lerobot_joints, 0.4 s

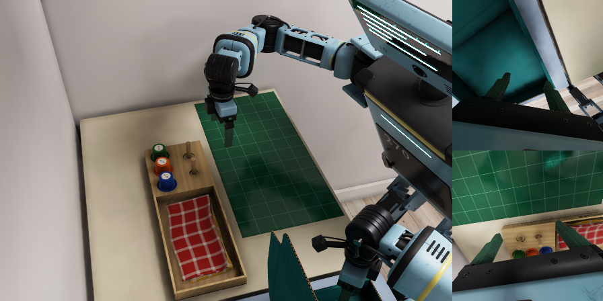R joints 116 66 -77 108 92 -100 50, 477 -362 161, 1 0 -100, 14 99 0, 110. L joints 119 47 -85 117 92 -94 -164, 451 196 130, 1 -1 -100, -81 -59 0, 69. Torso joints 381. Base. Camera 946 557 1066, -34 -64 -69, -89 46 1
{"right_j1.pos": 116.1, "right_j2.pos": 65.7, "right_j3.pos": -76.7, "right_j4.pos": 108.2, "right_j5.pos": 91.6, "right_j6.pos": -100.2, "right_j7.pos": 50.4, "right_grip.pos": 100, "left_j1.pos": 118.6, "left_j2.pos": 47.0, "left_j3.pos": -84.9, "left_j4.pos": 117.2, "left_j5.pos": 91.7, "left_j6.pos": -94.0, "left_j7.pos": -164.0, "left_grip.pos": 63, "t1.pos": 381.4, "forward.pos": 0.0, "left.pos": 0.0, "turn_left.pos": 0.0}

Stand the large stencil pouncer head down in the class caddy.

{"done": true}
